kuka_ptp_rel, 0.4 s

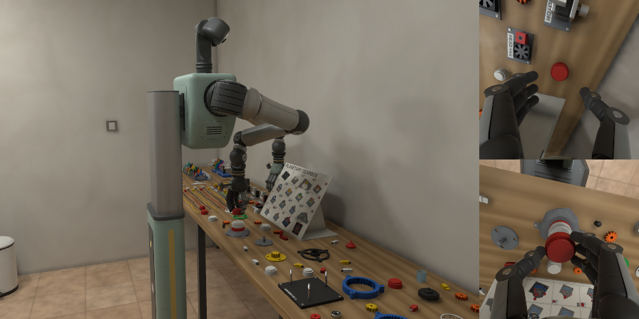R joints 76 -13 -115 110 -74 -20 108, 223 86 113, 0 0 -100, -26 97 0, 48, tips 0 -31 145, 23 26 146, 0 34 147, -23 26 146. L joints 87 44 -123 71 -56 9 -49, 573 401 104, 0 0 -100, 98 19 -1, 68, tips 0 44 145, 23 -41 147, 0 -42 147, -23 -42 147. Torso joints 844. Base. Camera -373 -1519 602, 35 92 -15, 94 -35 -1

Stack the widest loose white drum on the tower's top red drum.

R: PTP_REL {A1 -0.44, A2 -0.21, A3 -0.40, A4 -0.56, A5 0.28, A6 -0.30, A7 -0.31}
R: GRIP(32.3)
R: SET_middle({middle_x 0.0, middle_y -1.8, middle_z 0.2})
L: PTP_REL {A1 -0.57, A2 -0.28, A3 -0.03, A4 -0.72, A5 0.43, A6 0.13, A7 -0.24}
L: GRIP(64.7)
L: SET_thumb({thumb_x 0.0, thumb_y -2.4, thumb_z 0.0})
L: SET_index({index_x 0.0, index_y 2.6, index_z -0.1})
L: SET_middle({middle_x 0.0, middle_y 2.3, middle_z 0.0})
L: SET_ring({ring_x 0.0, ring_y 2.9, ring_z 0.0})
